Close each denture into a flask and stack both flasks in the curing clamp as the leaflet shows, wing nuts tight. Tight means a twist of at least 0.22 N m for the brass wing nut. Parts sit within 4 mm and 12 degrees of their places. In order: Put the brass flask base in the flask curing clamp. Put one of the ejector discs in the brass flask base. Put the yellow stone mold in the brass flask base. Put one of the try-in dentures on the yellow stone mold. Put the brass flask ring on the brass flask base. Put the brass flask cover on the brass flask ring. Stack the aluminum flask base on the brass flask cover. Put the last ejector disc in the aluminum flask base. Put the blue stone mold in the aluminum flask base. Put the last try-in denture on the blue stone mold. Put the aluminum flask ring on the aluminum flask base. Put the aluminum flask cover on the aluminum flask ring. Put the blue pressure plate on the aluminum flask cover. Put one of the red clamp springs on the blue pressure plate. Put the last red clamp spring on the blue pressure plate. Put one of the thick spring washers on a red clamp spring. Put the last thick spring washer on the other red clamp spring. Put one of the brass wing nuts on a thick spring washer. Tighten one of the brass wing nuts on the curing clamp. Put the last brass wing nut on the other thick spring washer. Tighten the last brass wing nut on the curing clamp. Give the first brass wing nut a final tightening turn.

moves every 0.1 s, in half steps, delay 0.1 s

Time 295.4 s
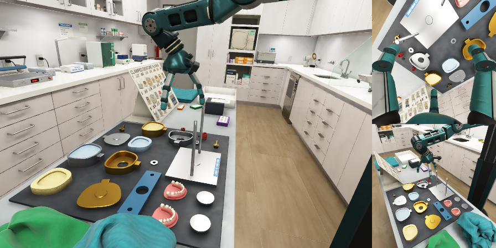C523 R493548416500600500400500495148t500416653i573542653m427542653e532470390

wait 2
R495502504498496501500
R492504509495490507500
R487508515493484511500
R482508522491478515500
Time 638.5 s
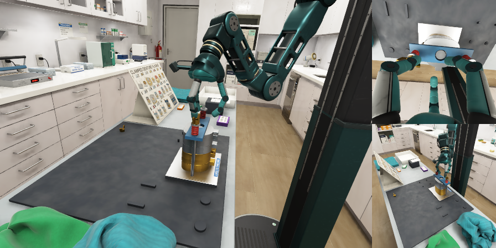C523 R513549392499600500561501579055t500462653i530517652m470517653e569535427

R523500461
R512500463
R505500468
R500500477t500496501
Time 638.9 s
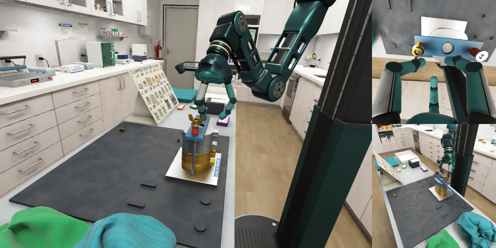C523 R517549386500600500561500579048t500472651i530517652m470517653e571535425

Rt500493502
R495498494t500492502
R498490497t500490503
R499484498t500489503
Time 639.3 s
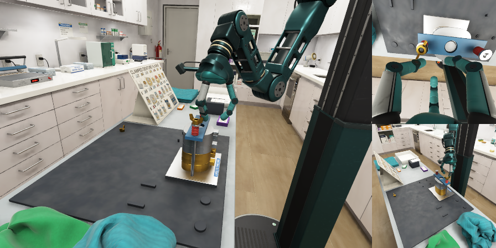C523 R517548385500600500561500580049t500471651i530517652m470517653e570535424

R499478498
R498480497t500492501
R496486495
R498494497
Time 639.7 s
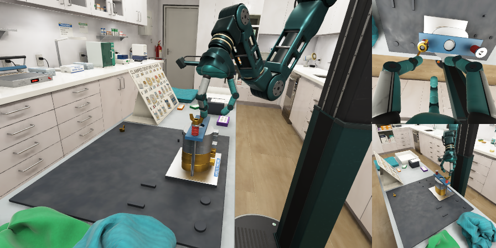C523 R518545385500600500560500580054t500463653i530517652m470517653e569534423

Rt500497500
Rt500502500
Rt500505499
Rt500505499
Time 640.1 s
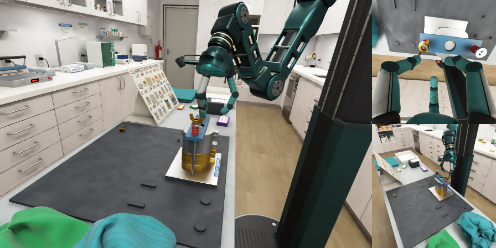C523 R517544385500600500560500580055t500461653i530517652m470517653e568533422

hold
hold
R497490505498504501500t500502499i498499499m503498499
R490480510498508501500t500505499i493496498m508496498
R474472523500512503500t500501500i498499500m502499499
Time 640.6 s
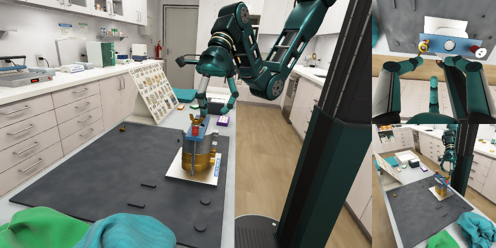C523 R517544385500600500561500579052t500465652i529517652m470517653e568533423

R460472536500516503500i502501501m498501501
R442472553500520503500t500498501
R430476563501522502500
R423480568501522502500
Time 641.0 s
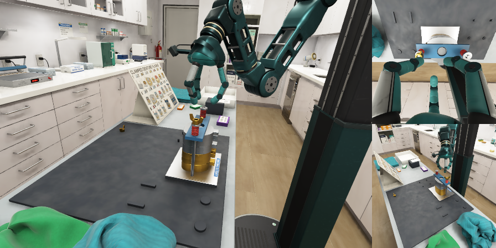C523 R509538392498600499570502572049t500467652i528516652m472516652e562530424

R422484569501522502500
R422484569500522503500
R422486569500520503500
R422488569501520504500
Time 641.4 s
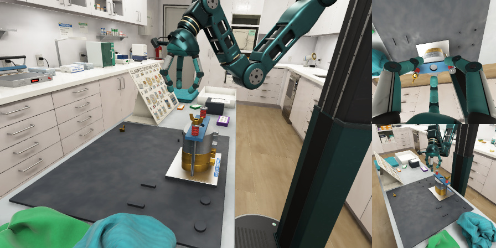C523 R493534406497600500580502560051t500466653i529517652m471517653e552525429

R420488570502520503500
R420488570501520502500
R420488570500520503500
R422488569500520503500
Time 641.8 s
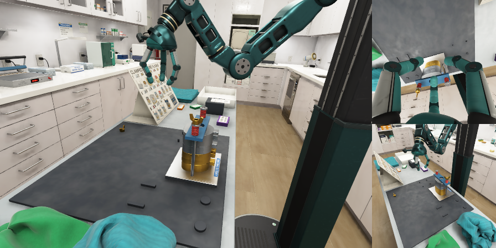C523 R476532421497600501588503548051t500466653i529517652m471517653e543518435

R422488569500520503500
R422488569500520503500
R422488569500520503500
R422488572498520504500
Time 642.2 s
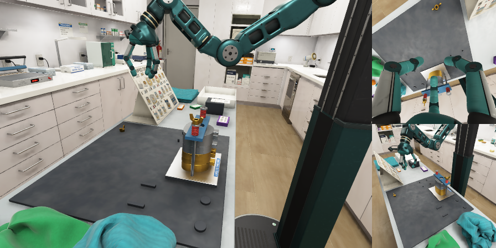C523 R460529436496600501594504534051t500466653i529517652m471517653e534508442

R423488570498522504500
R425488569498522504500
R427488565499520506500
R439490555499516506500
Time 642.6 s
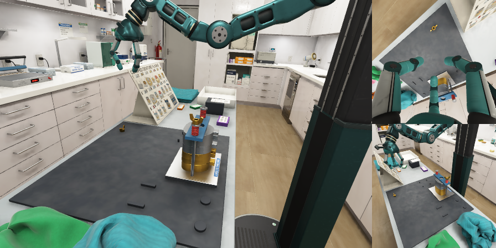C523 R443527450495600500598505519051t500466653i529517652m471517653e525493449

R455492543502514506500
R471494528502510506500
R482496516
R492498506500502503500
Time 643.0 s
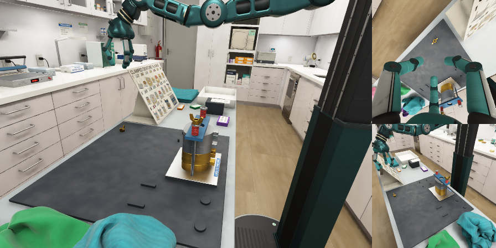C523 R434525460493600501599507509051t500466653i529517652m471517653e520478453

hold
hold
hold
hold
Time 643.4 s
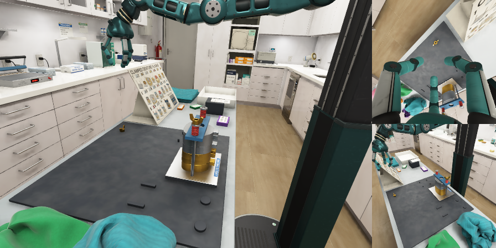C523 R432525461491600501599509508051t500466653i529517652m471517653e520476454

hold
R500502500
R500508500e500508500
R500518500e500518500
R500530500e500530500
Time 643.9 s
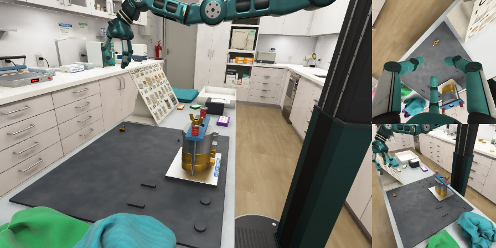C523 R432526461491600501599509508051t500466653i529517652m471517653e520477454

R500538500e500538500
R500546500e500542500
R500552500e500544500
R500548500e500542500
